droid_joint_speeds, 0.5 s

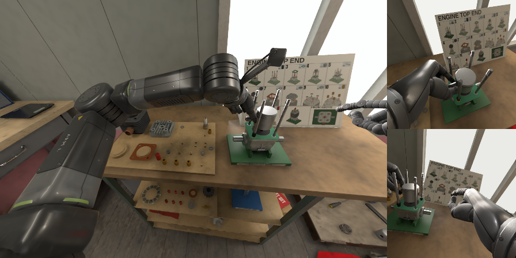R joints -19 117 39 122 -104 25 -111, 528 -192 180, 29 49 -82, 92 9 38, 0, tips 33 78 94, 29 110 121, 5 40 64, -10 38 59, -22 37 55. L joints 113 34 -81 109 64 -78 108, 555 25 161, 16 -50 -85, -95 -32 0, 5, tips 18 -31 125, 16 -58 126, 6 -45 65, -10 -42 58, -22 -41 52. Torso joints 170. Base. Head 25 30. Camera 168 37 410, 68 37 -64, 41 -91 -8

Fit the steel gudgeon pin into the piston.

[0.00, 0.00, 0.00, 0.00, 0.00, 0.00, 0.00, 1.00, 0.000, 0.000, 0.000, 0.000, 0.000, 0.000, 0.000, 0.000, 0.000, 0.000, 0.000, 0.000, 0.000, 0.000, 0.000, 0.00, 0.00, 0.00, 0.00, 0.00, 0.00, 0.00, 0.85, -0.002, 0.013, 0.001, -0.001, -0.018, 0.001, 0.000, -0.001, 0.004, 0.000, 0.000, 0.004, -0.001, 0.000, 0.004, 0.000, 0.000, 0.000, 0.000, 0.00, 0.00]
